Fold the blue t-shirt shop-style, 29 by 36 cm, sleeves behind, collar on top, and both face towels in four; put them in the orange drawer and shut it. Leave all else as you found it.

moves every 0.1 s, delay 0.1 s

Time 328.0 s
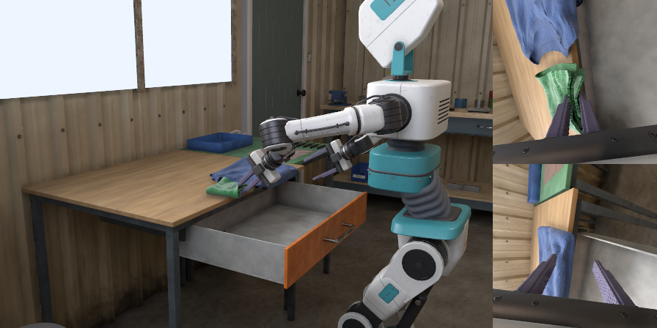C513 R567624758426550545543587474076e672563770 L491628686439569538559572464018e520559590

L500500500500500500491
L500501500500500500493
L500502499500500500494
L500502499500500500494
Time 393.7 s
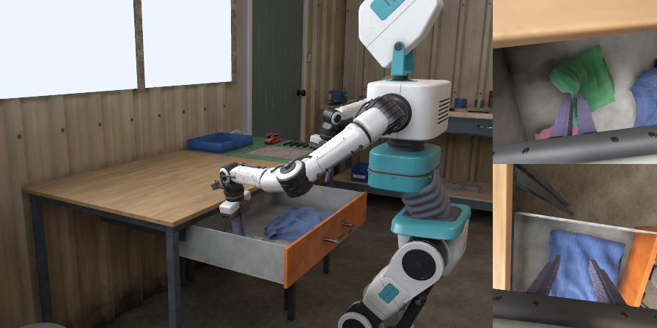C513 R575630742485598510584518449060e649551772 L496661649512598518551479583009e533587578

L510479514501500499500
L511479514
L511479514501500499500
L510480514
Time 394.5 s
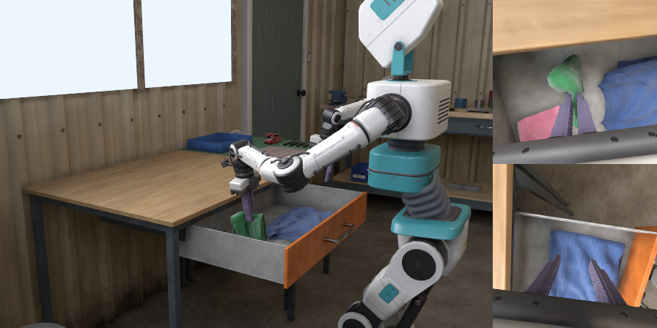C513 R575630742485598510584518449060e649551772 L505645661513597521551475582009e531585582

L510487514
L509488513501500499500
L505493508
hold
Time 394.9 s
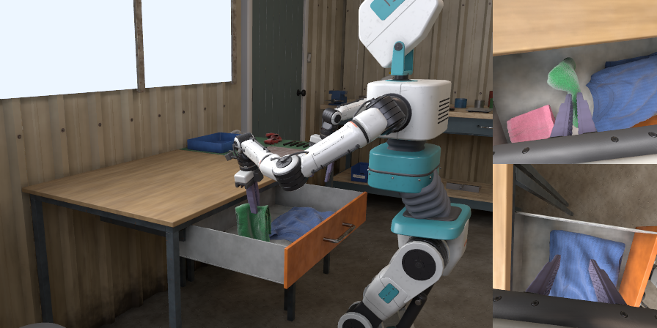C513 R575630742485598510584518449060e649551772 L509640667514596522550473582009e531585585

L500500500
L500500500501500500500
hold
hold
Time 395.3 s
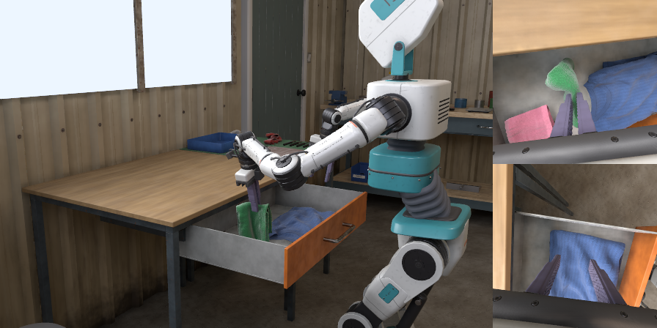C513 R575630742485598510584518449060e649551772 L509640667514596523550473582009e531585584

hold
hold
hold
hold
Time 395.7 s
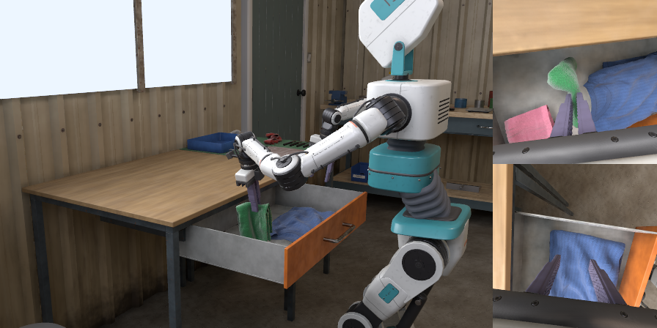C513 R575630742485598510584518449060e649551772 L509640667514596523550473582009e531585584

hold
hold
hold
hold
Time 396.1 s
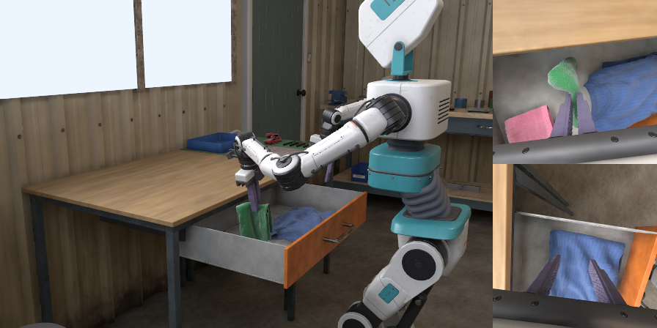C513 R575630742485598510584518449060e649551772 L509640667514596523550473582009e531585584

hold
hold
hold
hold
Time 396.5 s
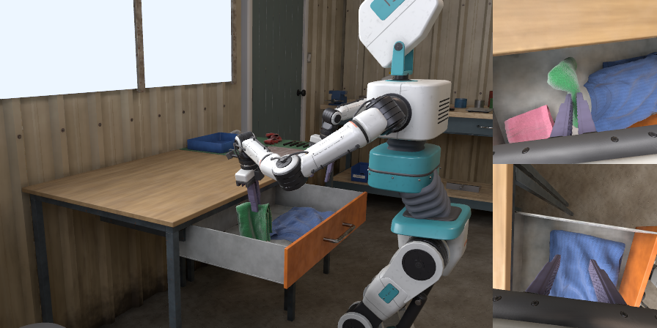C513 R575630742485598510584518449060e649551772 L509640667514596523550473582009e531585584

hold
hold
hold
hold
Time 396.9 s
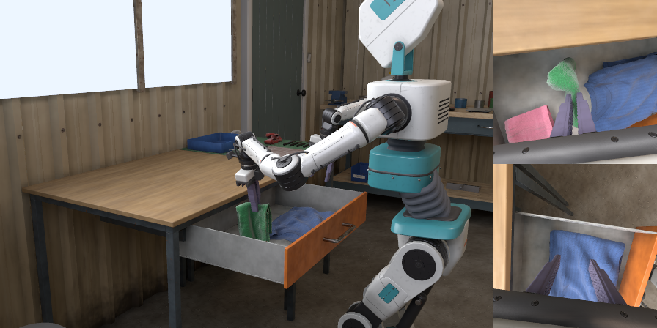C513 R575630742485598510584518449060e649551772 L509640667514596523550473582009e531585584

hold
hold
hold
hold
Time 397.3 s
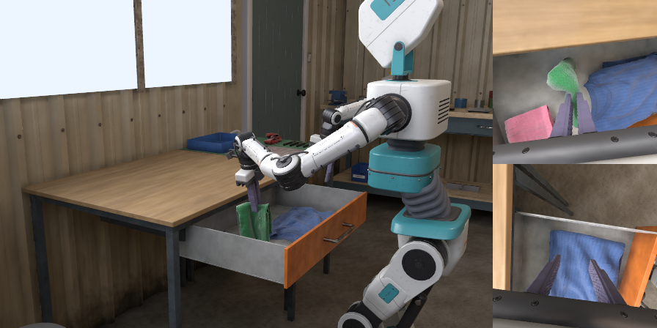C513 R575630742485598510584518449060e649551772 L509640667514596523550473582009e531585584

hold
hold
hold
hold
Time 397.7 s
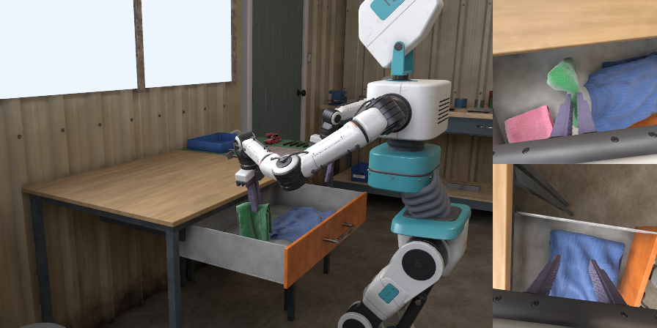C513 R575630742485598510584518449060e649551772 L509640667514596523550473582009e531585584

L493501507
L487501514
L484501517
L485502515501500501500
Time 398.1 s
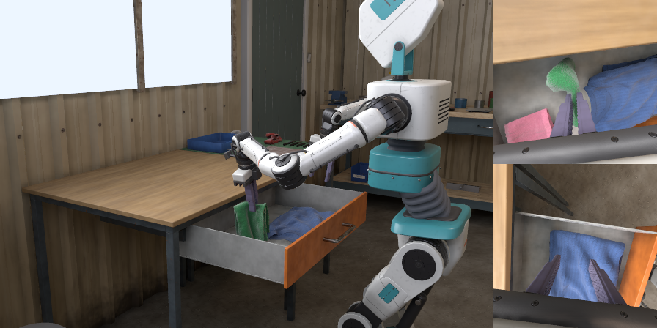C513 R575630742485598510584518449060e649551772 L505640671515596523550473582009e530584591

L492506506502500500500
L499510496
L502509490502500499500
L502506489502500499500
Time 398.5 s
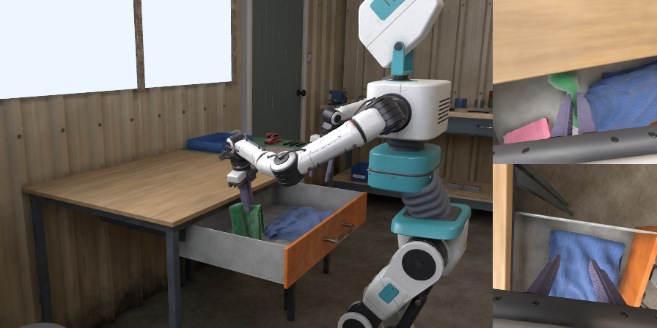C513 R575630742485598510584518449060e649551772 L502643672515596524550471582009e530585591

L502505489502500499500
L502504488
L502505488501500499500
L501505488502500499500
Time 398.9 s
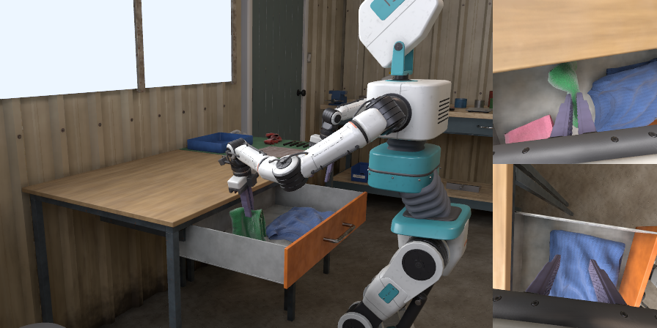C513 R575630742485598510584518449060e649551772 L503645667516595527550469581009e531587585

L501505489
L501504489501500499500e501498487
L502504489501500499500
L501504489502500499500
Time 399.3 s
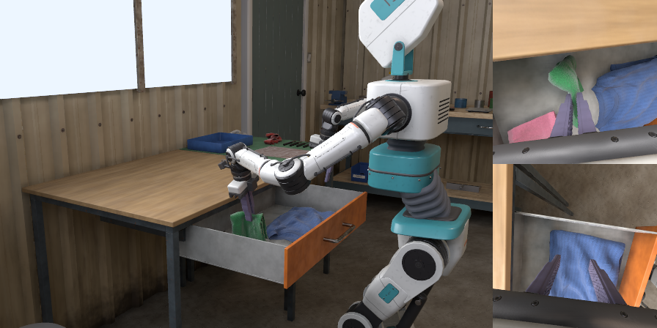C513 R575630742485598510584518449060e649551772 L503648662517594528549467581009e532586579

L501503493
hold
hold
hold
hold
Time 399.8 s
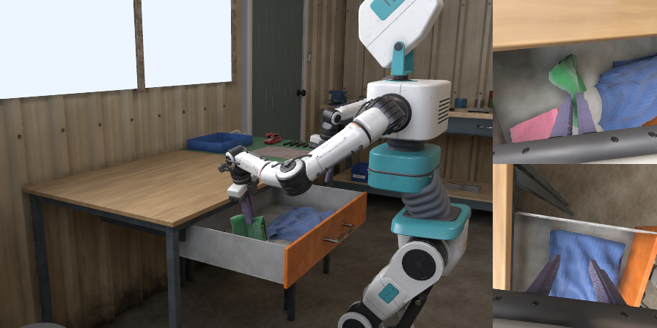C513 R575630742485598510584518449060e649551772 L504649660517594529549466580009e533587577

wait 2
L496505494
L491509487499500500500
L490510484
L490510485499500500500
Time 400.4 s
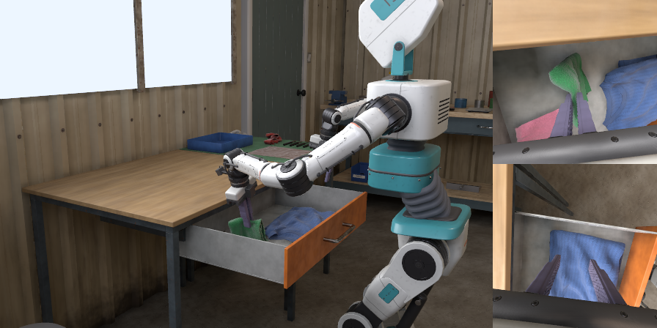C513 R575630742485598510584518449060e649551772 L501652655518594528549467580009e533587576

L490511485499500501500
L490511485499500501500
L490510485
L490510485499500500500
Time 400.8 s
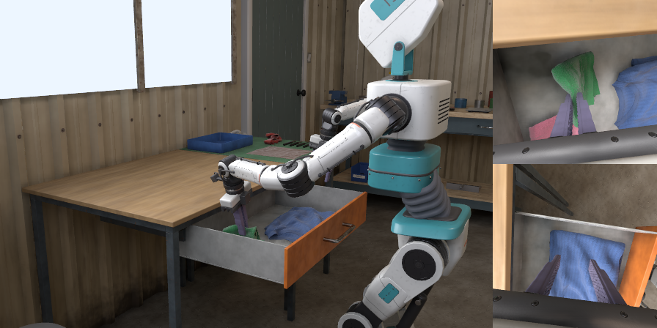C513 R575630742485598510584518449060e649551772 L496656649517595527550468581009e534587574

L491511486498500501500
L491512487497500502500
L491512487497500502500
L491512488497500502500
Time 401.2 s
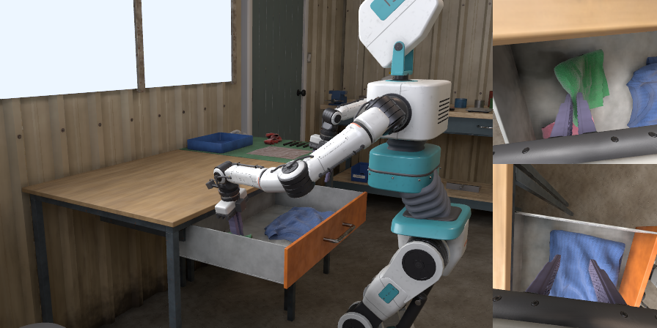C513 R575630742485598510584518449060e649551772 L492661643515596524550472582009e534587573

L492512488497500502500
L492512488497500502500
L493513489497500502500
L495512492496500502500
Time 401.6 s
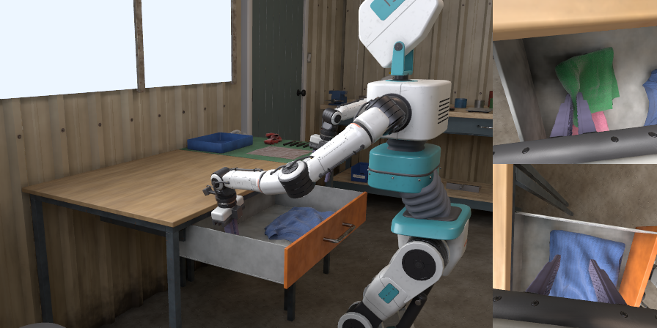C513 R575630742485598510584518449060e649551772 L489667638513597519551477583009e534588574

L497507496497500502500
hold
hold
hold
hold
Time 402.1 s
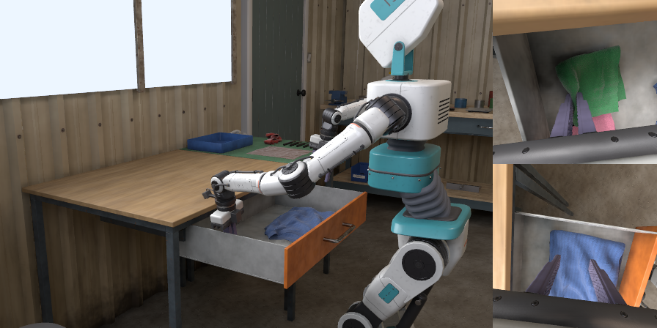C513 R575630742485598510584518449060e649551772 L488669637511598517551480583009e534588575

L499500499498500501509
L498500497496499502510
L498500497496500503508
L499500497496500503516
L499500497495500503500
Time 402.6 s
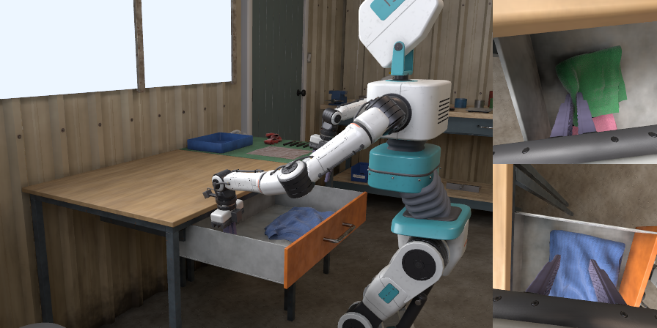C513 R575630742485598510584518449060e649551772 L487669635508599513552485584016e534588575

L498500498495500503515
L498500498496500503500
L498499497496500503500
L498497497496500502500
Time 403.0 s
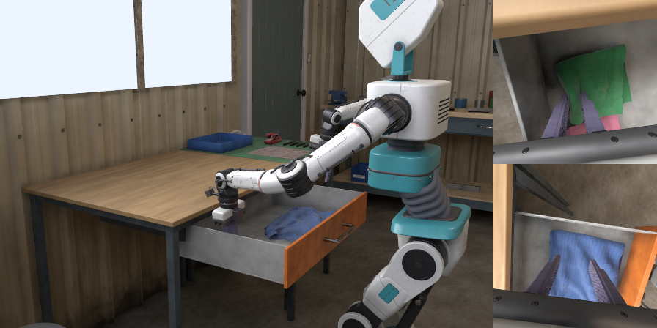C513 R575630742485598510584518449060e649551772 L487669634503600506552493585034e534587575

L498495497496500502500
L498494497496500502500
L498494497496500502500
L499494497496500502500
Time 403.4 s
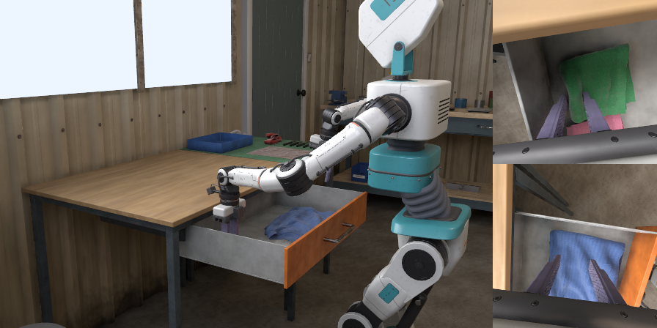C513 R575630742485598510584518449060e649551772 L486666633500600500552500585034e533586576

L499493498496500503500
L500488499
L501482500
L501480501
